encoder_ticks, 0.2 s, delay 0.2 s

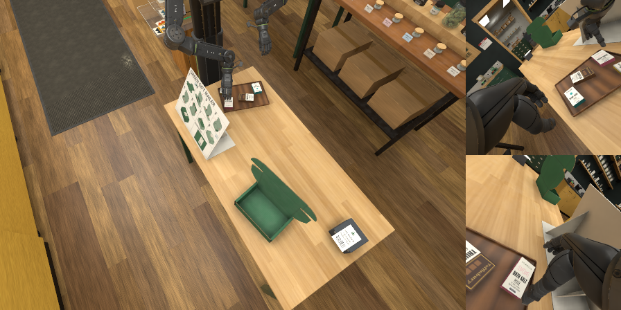R joints 64 32 -104 96 26 -78 114, 508 -140 117, 0 0 -100, 88 -48 0, 81, tips 13 -11 103, 18 89 104, 3 89 105, -10 90 102, -23 85 87. L joints 15 54 -53 137 6 -70 60, 385 146 201, 10 -4 -99, -97 20 -11, 31, tips 12 -17 104, 18 -61 105, 3 -61 105, -11 -62 102, -23 -64 92. Torso joints 911. Base. Camera 1363 -587 1219, -39 22 -90, 47 88 1
2775,2408,862,3142,2339,1159,3341,81,13,-11,103,18,89,104,3,89,105,-10,90,102,-23,85,87,2214,2660,1442,3601,2121,1252,2728,31,12,-17,104,18,-61,105,3,-61,105,-11,-62,102,-23,-64,92,911,0,0,2048

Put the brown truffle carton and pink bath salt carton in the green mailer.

2741,2385,855,3082,2311,1197,3350,81,13,-11,104,18,89,104,3,90,105,-10,90,102,-24,88,85,2215,2660,1443,3601,2122,1252,2728,31,13,-17,104,18,-61,105,3,-60,105,-11,-62,102,-23,-64,92,911,0,0,2048
